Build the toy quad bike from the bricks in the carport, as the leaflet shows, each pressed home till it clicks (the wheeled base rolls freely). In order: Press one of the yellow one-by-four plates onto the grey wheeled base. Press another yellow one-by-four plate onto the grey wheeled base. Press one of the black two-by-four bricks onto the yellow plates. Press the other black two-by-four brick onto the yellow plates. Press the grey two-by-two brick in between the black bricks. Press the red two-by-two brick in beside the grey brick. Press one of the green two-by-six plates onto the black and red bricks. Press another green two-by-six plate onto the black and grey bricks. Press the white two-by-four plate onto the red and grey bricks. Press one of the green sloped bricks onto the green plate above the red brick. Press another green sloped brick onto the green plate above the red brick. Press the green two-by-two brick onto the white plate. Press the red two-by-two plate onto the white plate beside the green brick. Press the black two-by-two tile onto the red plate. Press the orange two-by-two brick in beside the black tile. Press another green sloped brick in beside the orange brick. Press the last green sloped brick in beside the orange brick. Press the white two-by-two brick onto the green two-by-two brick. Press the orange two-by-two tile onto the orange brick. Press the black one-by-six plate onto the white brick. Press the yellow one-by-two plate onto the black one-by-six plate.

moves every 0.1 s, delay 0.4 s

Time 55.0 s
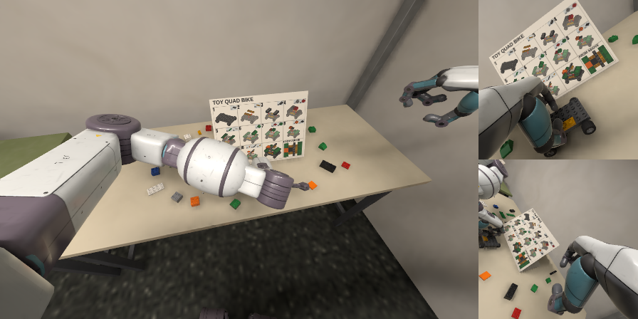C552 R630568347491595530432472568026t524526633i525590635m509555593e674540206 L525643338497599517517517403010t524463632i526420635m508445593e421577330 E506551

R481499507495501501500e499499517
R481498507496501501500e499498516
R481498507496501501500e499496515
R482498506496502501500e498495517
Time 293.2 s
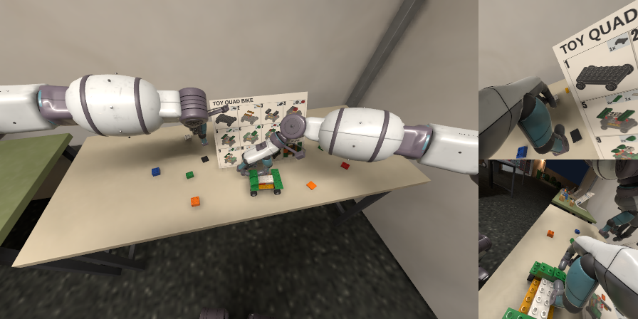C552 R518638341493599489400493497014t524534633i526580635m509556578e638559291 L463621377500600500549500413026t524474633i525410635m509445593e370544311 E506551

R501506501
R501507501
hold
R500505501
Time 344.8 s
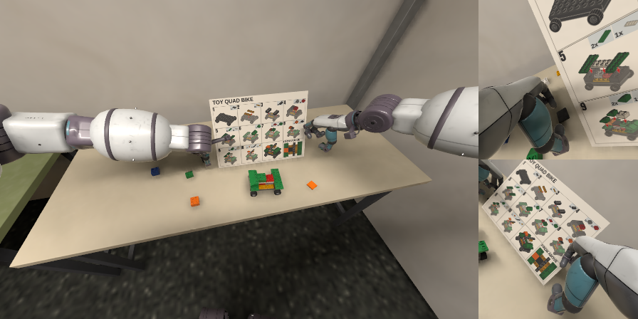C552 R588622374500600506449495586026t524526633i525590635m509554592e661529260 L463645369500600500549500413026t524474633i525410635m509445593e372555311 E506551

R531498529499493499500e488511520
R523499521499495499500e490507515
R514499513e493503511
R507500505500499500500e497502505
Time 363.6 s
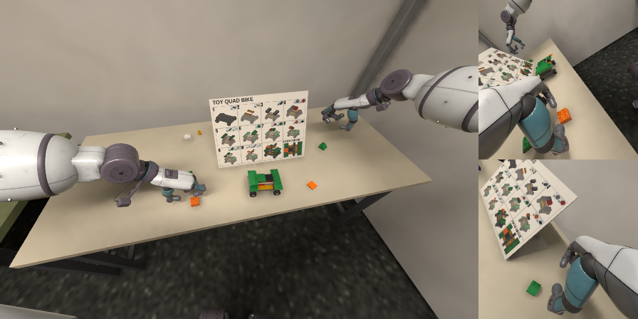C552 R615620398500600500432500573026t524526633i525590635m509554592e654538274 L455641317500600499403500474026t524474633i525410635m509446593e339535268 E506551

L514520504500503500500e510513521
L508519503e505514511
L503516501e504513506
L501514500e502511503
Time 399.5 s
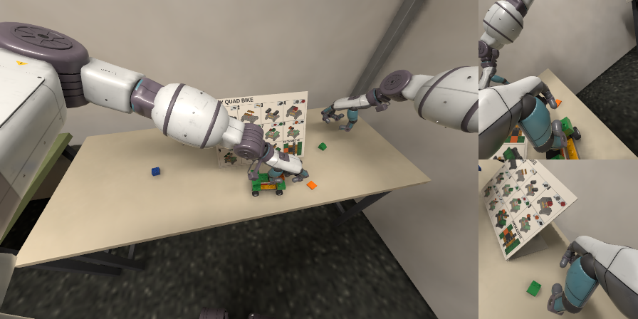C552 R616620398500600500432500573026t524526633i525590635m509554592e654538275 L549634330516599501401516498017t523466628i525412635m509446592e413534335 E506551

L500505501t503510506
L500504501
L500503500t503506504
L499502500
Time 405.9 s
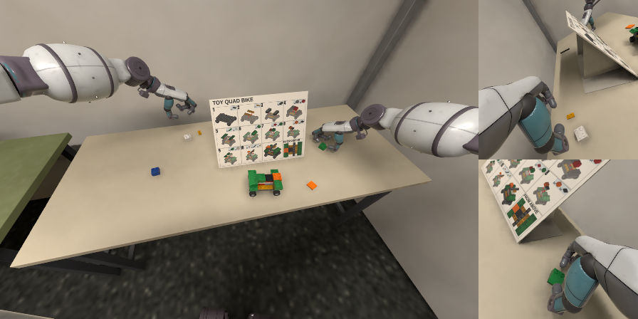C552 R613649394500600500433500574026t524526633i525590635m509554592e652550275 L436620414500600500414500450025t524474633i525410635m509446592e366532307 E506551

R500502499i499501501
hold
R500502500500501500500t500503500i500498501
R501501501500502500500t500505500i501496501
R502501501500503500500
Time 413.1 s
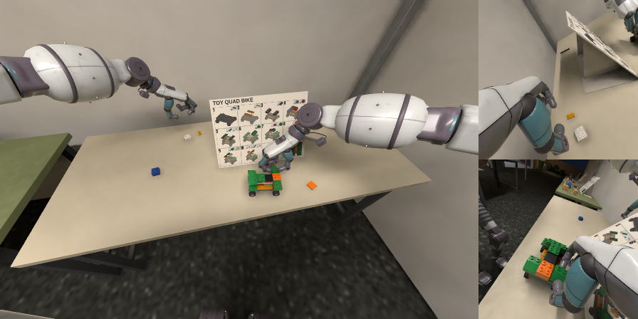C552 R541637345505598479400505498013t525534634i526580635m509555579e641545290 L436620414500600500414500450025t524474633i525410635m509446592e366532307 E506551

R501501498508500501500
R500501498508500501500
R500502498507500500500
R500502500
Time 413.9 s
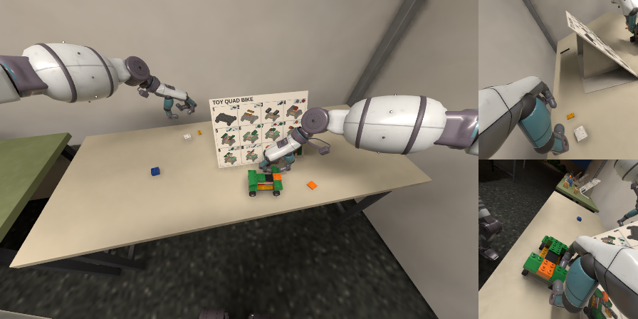C552 R541637345505600494400505499013t525534634i526580635m509555579e645542285 L436619414500600500414500450025t524474633i525410635m509446592e366532307 E506551

R501506500
R500504500e500499500
R500502500e500498500
Re500499500
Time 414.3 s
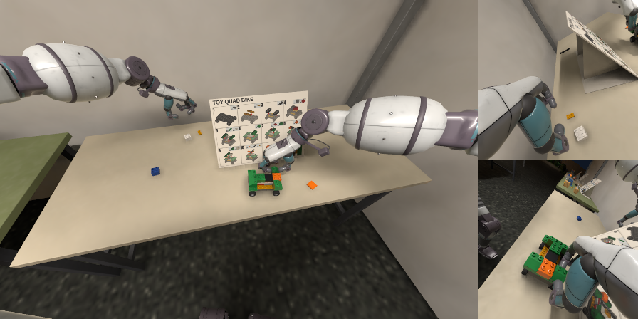C552 R541637345505600496400505499013t525534633i526580635m509555579e645542286 L436619414500600500414500450025t524474633i525410635m509446592e366532307 E506551

hold
hold
R500501500t500510496i502490496m500501500
Rt500504499i501497499
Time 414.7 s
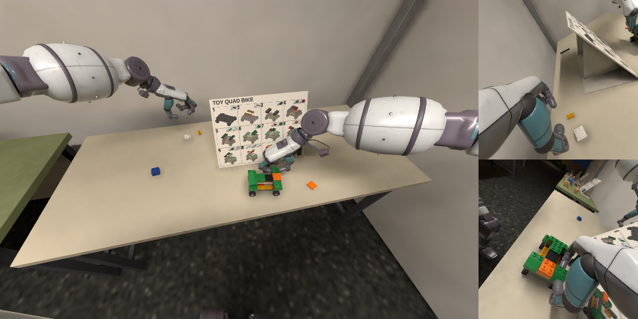C552 R541637345505600496400505499013t525534633i526580635m509555579e645542286 L436620414500600500414500450025t524474633i525410635m509446592e366532307 E506551

Rt500499500i500501500m500499500
R499500500m500499500
R499497500t500498500
R500494500t500498500i500501500
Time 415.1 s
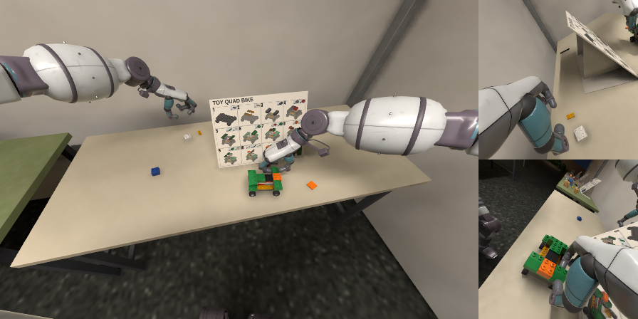C552 R541637345505600495400505499013t525534633i526580635m509555579e645542286 L436620414500600500414500450025t524474633i525410635m509446592e366532307 E506551

R500491500t500497500i499503500
R500490500t500495500i499506500m500499506
R500490500t500497500i499506500m500499508
R500491500m500500510
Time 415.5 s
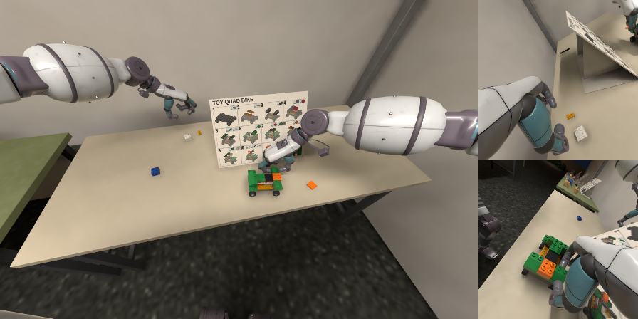C552 R541637345505600495400505499015t525533633i526581635m509555579e645542285 L436620414500600500414500450025t524474633i525410635m509446592e366532307 E506551

R498492500500500502500m500501508e501495499
R496493500501500503500e502497498
R494495499501500505500
R492497499501499507500m499500501
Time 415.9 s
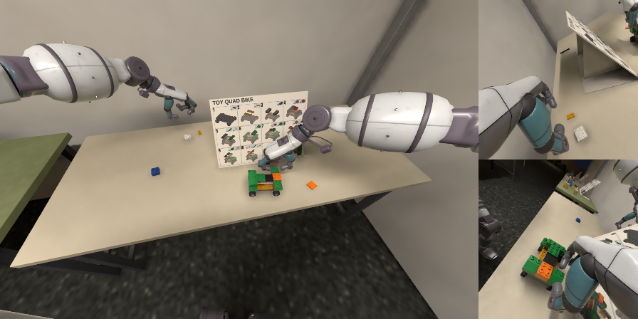C552 R541633345505600496400505499022t525528633i525587635m509553584e646541285 L436620414500600500414500450025t524474633i525410635m509446592e366532307 E506551

R491499498501499508500
R491499498501499508500m500500501
R490498498501499508500
R491498499501499507500
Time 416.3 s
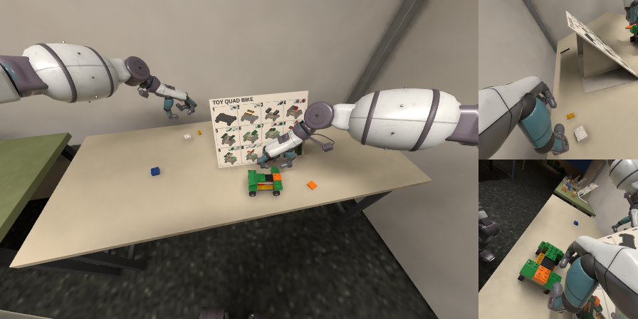C552 R539630345501600497400501499023t525528633i525588635m509554592e647540284 L436620414500600500414500450025t524474633i525410635m509446592e366532307 E506551

R492499499501499506500
R494499499501499506500
hold
R499500500
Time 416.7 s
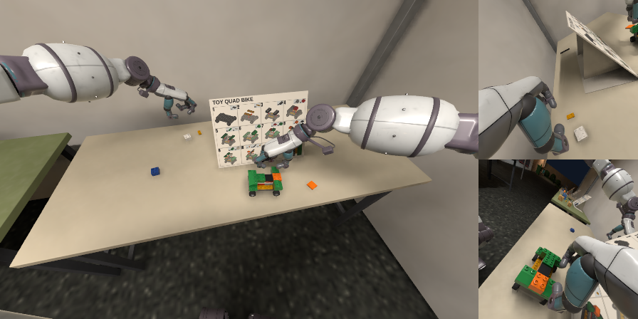C552 R535629344490599498401490497023t525528633i525588635m509554593e648545281 L436619414500600500414500450025t524474633i525410635m509446592e366532307 E506551

hold
hold
R500503500
R501505501
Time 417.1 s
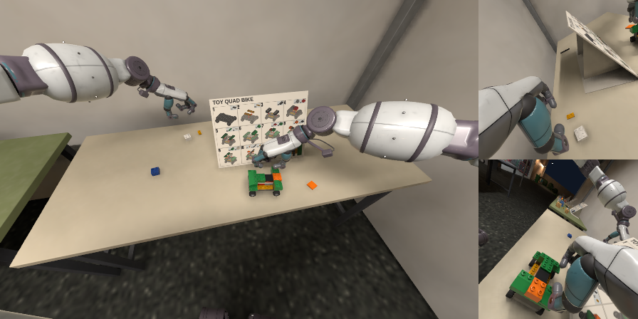C552 R532628344483599499402483496023t525528633i525588635m509554593e649549280 L436619414500600500414500450025t524474633i525410635m509446592e366532307 E506551

R501507501
R500507501e499500501
R500508500
R500509500t499499501
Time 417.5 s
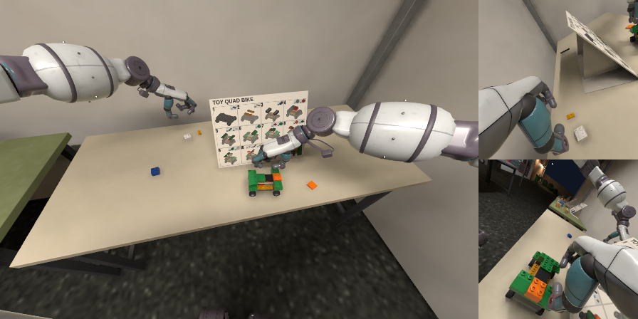C552 R532629344483599499402483496023t525528633i525588635m509554593e649549280 L436619414500600500414500450025t524474633i525410635m509446592e366532307 E506551

R500511499
R501513500t499496503
R501514500t499494504
R501515500t499492504
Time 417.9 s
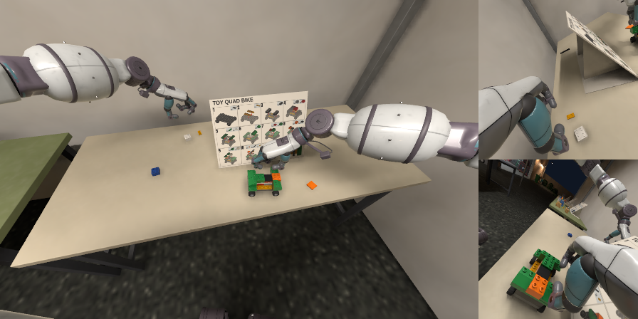C552 R532631345483599499402483496020t525531631i525588635m509554593e649550281 L436620414500600500414500450025t524474633i525410635m509446592e366532307 E506551

R500515500t499490505
Rt499489506
R501514500t500488507
Rt500487507
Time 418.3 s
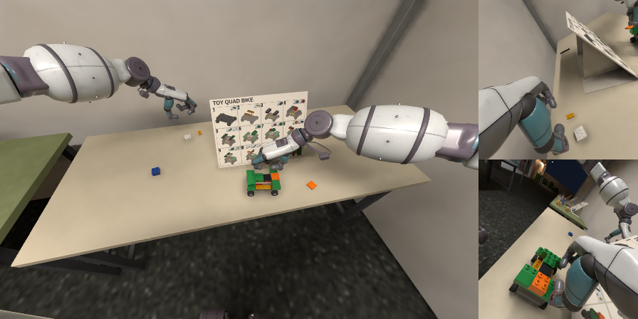C552 R532632345484599500401484496017t524534629i525588635m509554593e648550282 L436620414500600500414500450025t524474633i525410635m509446592e367532308 E506551

R501512500t500486508
R501510501
R501509501t500487507
R501508501t500489507
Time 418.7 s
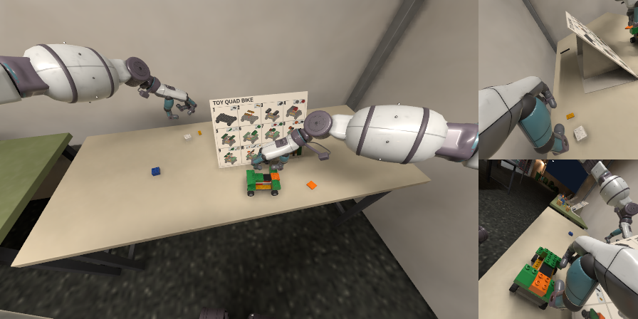C552 R532633345485599500401485496018t524533629i525588635m509554593e648550282 L436620414500600500414500450025t524474633i525410635m509446592e367532308 E506551

R501507500
R501506500t500493504
R501505500e501505498
R501504501t500496502e501504498
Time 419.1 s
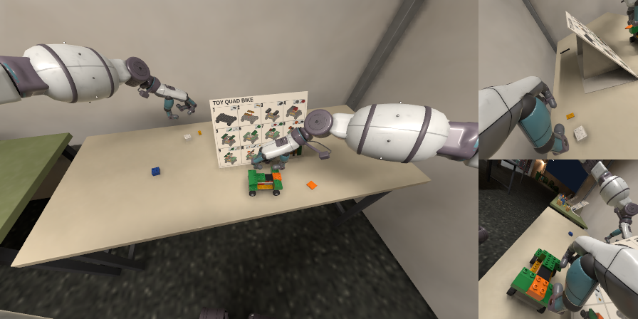C552 R532631345485599500401485496025t524526632i525588635m509554593e648549282 L436620414500600500414500450025t524474633i525410635m509446592e367532308 E506551

R500504501t500498501e501505498
R500504500t500500501e501505498
Rt499501500e501503499
Rt499502499
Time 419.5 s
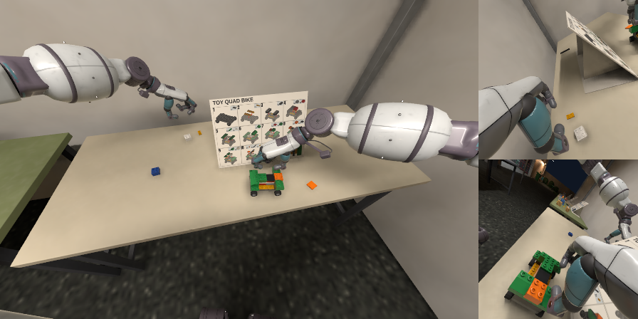C552 R532630345485599500401485496029t524522635i525588635m509554593e648549281 L436620414500600500414500450025t524474633i525410635m509446592e366532307 E506551

Rt499502499
Rt499502499
hold
hold
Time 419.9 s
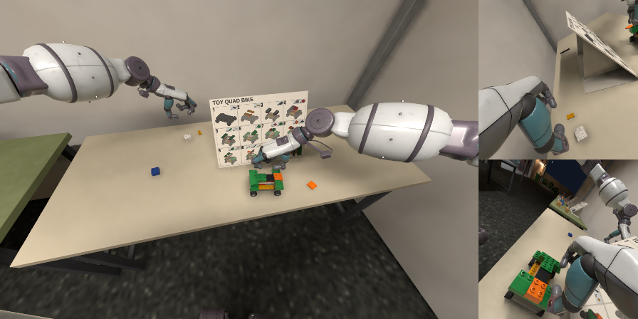C552 R532630344484599500401484496027t525524634i525588635m509554593e648548281 L436619414500600500414500450025t524474633i525410635m509446592e366532307 E506551

hold
hold
R500498500500500500500t500497500i500502500 L496514496
R500495500 L492528492e496511497
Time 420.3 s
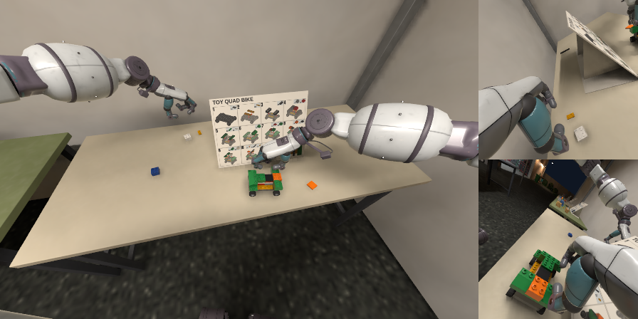C552 R532631344483599499402483496024t524527633i525588635m509554593e649549281 L436619414500600500414500450025t524474633i525410635m509446592e366532307 E506551

R501490500500501499500t500498501 L488540488e494516495
R504486500500503499500t500500501 L488540489e495517496
R518486499499510498500t500501500 L491537491e497516497
R533488498497518497500t500501500 L496526496
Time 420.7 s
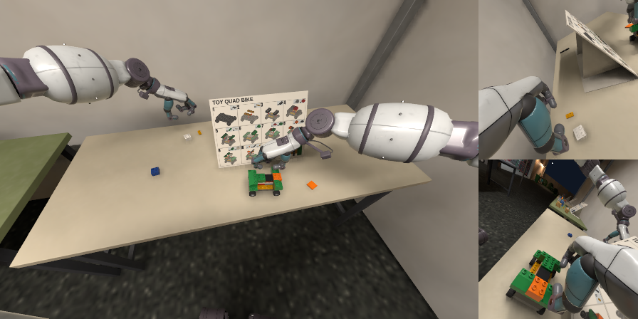C552 R532630344483599499402483496026t524526633i525589635m509554593e648549281 L435623413500600500414500450025t524474633i525410635m509446592e366532307 E506551

R547491497497524496500 L500513498
R552493496497527496500e527478456 L501505499
R553494496498528496500e526477453
R553494496498528495500e521480456
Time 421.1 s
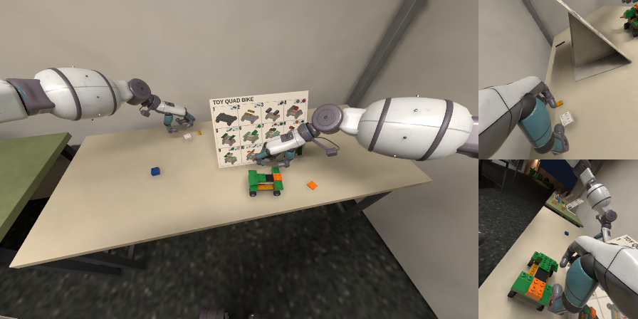C552 R537625344486599500401486506026t524526633i525590635m509554593e652545278 L432638409500600500414500450025t524474633i525410635m509446592e365539305 E506551

R553495495498528495500e520485454
R552495496498528495500
R546495497499525495500
R539496498500521496500
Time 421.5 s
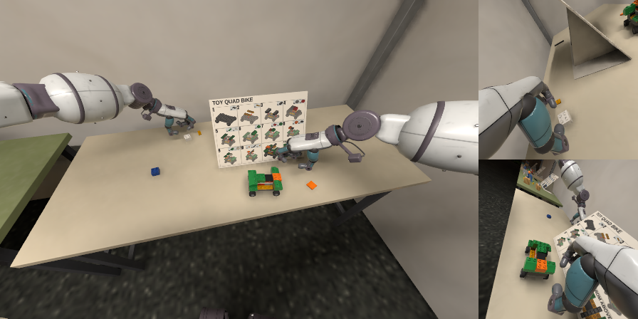C552 R558623343491600500410492543026t524526633i525590635m509554593e661537261 L431640409500600500413500450025t524474633i525410635m509446592e364541306 E506551

R528497498500516497500
R518498499500510497500
R509499500500505498500
hold
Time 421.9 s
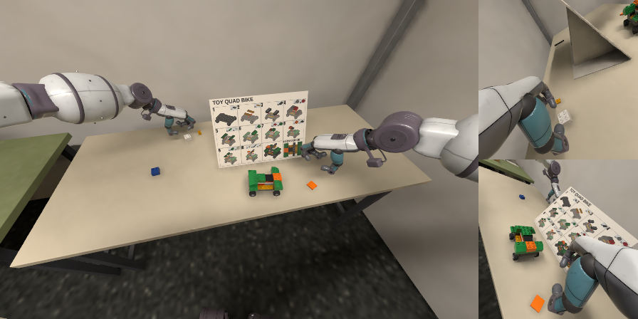C552 R578621341497600500432498573026t524526633i525590635m509554593e669533243 L431640409500600500413500450025t524474633i525410635m509446592e364541305 E506551

hold
hold
L505508504
L510517507500501500500
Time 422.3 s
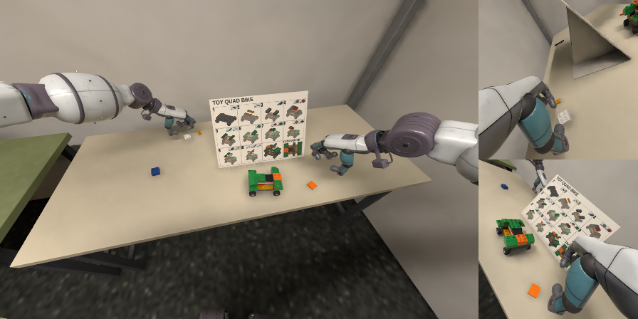C552 R585620340499600500442499582026t524526633i525590635m509554593e671534235 L431640409500600500414500450025t524474633i525410635m509446592e364541305 E506551

L510522507
L506519505
L502516502
L500513500
L500508499
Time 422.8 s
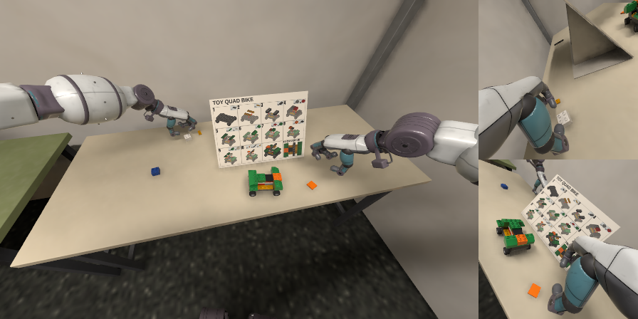C552 R585620341500600500442500582026t524526633i525590635m509554593e671534236 L433644411500600500413500450025t524474633i525410635m509446592e367543308 E506551

Le501498501
hold
hold
Lt500498500i500502500
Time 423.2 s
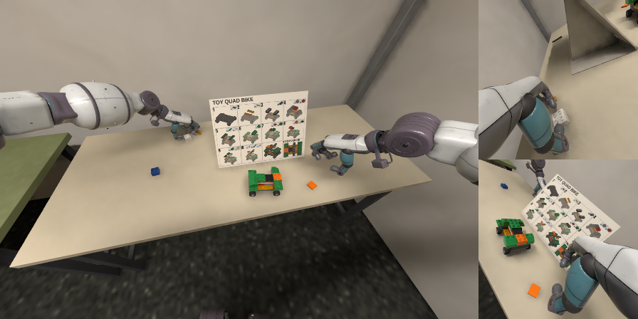C552 R585620340500600500442500581026t524526633i525590635m509554593e671534235 L435650412500600500413500451025t524474633i525410635m509446592e369548309 E506551

Lt500495500i501505500
hold
Li501505500
Lt500498500i500505500
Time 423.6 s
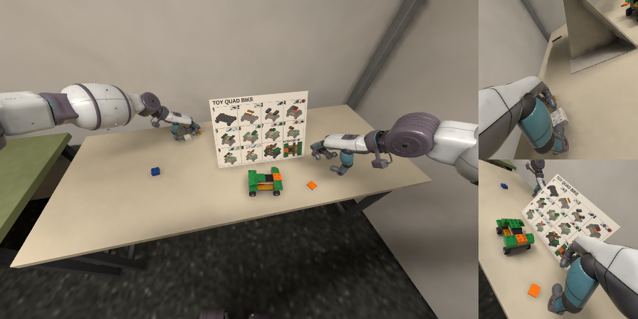C552 R585620340500600500442500581026t524526633i525590635m509554593e671534235 L435651411500600500413500451025t524474633i525410635m509446592e369547310 E506551

Li500505500
Lt500498500i501505500
Lt500501500i500501500
Lt500496498i500504498m500500499
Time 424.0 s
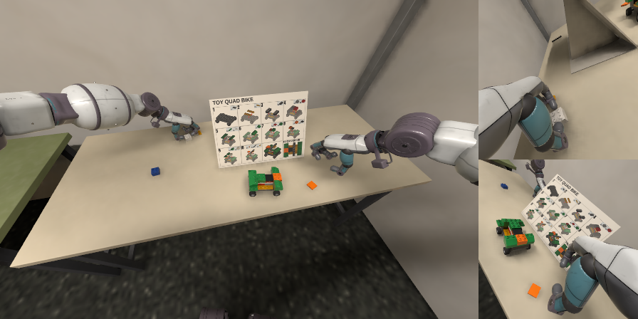C552 R585620340500600500442500581026t524526633i525590635m509554593e671534235 L435651411500600500413500451018t524469633i526415635m509446592e369547309 E506551

Lt501491497i501509496m500500496
Lt501487495i502512494
Lm500500496
Lt501486495i502514494m500500496
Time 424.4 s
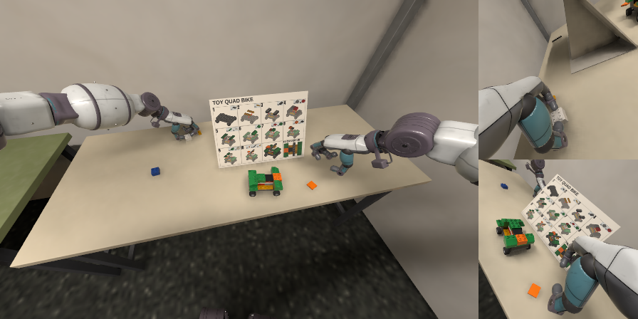C552 R585620340500600500442500581026t524526633i525590635m509554593e671534235 L435651412500600500413500451015t524468633i526419636m509446592e369547310 E506551

Lm500500496
Lm500500496
Lm500500496
hold
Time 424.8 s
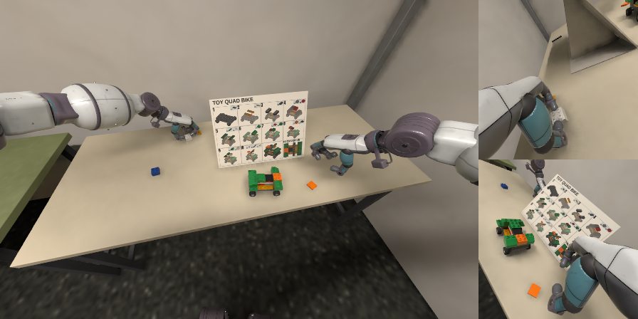C552 R585620340500600500442500581026t524526633i525590635m509554593e671534235 L435651411500600500413500451013t525466633i526420635m509446588e369547310 E506551

Lm500500497
L500500500
L500497500m500499498
L500493501
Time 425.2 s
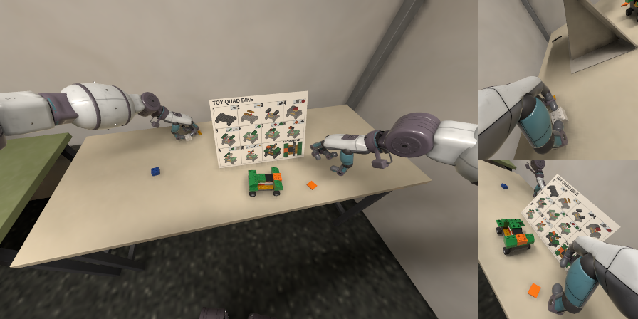C552 R585620340500600500442500581026t524526633i525590635m509554593e671534236 L435651412500600500413500451013t524466633i526420635m509446583e369547310 E506551

L500490501
L500490500
L500491499
L500490499
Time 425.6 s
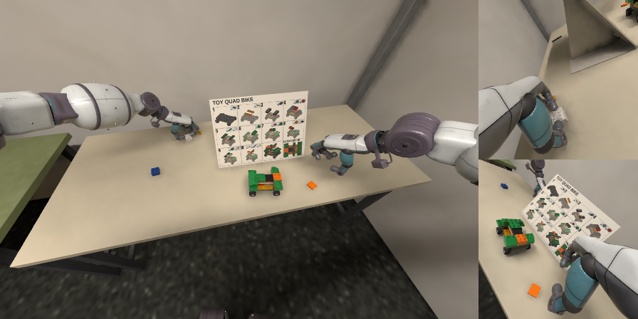C552 R585620340500600500442500581026t524526633i525590635m509554593e671534235 L435651411500600500413500451013t524466633i526420635m509446580e369547309 E506551

L500486500
L500481501
L500471500e496483497
L500462498e494477495
